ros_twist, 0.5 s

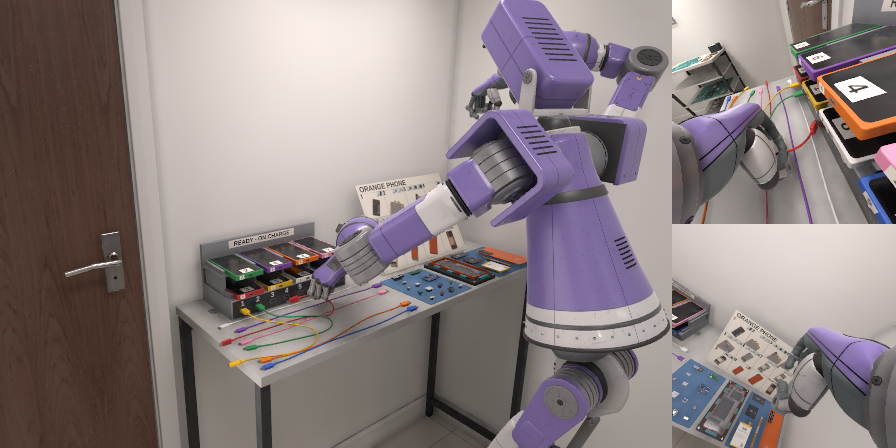R 400 -274 1331, 0 0 -100, 100 0 0, 11, tips 17 28 106, 17 66 108, 6 43 74, -10 40 66. L 499 253 874, 30 3 -95, 15 -99 2, 0, tips 18 -39 106, 19 -51 108, 7 -45 64, -10 -43 57. Base. Camera -479 1000 1428, 74 -61 -27, -63 -77 1

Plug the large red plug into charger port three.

right_twist: {linear: {x: 0.000, y: 0.000, z: 0.000}, angular: {x: 0.00, y: 0.00, z: 0.00}}
right_gripper: {position: 0.012}
right_thumb: {thumb_x: 0.000, thumb_y: 0.000, thumb_z: 0.000}
right_index: {index_x: 0.000, index_y: 0.000, index_z: 0.000}
right_middle: {middle_x: 0.000, middle_y: 0.000, middle_z: 0.000}
right_ring: {ring_x: 0.000, ring_y: 0.000, ring_z: 0.000}
left_twist: {linear: {x: -0.043, y: -0.021, z: 0.029}, angular: {x: 0.00, y: 0.00, z: -0.52}}
left_gripper: {position: 0.000}
left_thumb: {thumb_x: 0.000, thumb_y: 0.000, thumb_z: 0.000}
left_index: {index_x: 0.000, index_y: 0.000, index_z: 0.000}
left_middle: {middle_x: 0.000, middle_y: 0.000, middle_z: 0.000}
left_ring: {ring_x: 0.000, ring_y: 0.000, ring_z: 0.000}
cmd_vel: {linear: {x: 0.000, y: 0.000}, angular: {z: 0.000}}
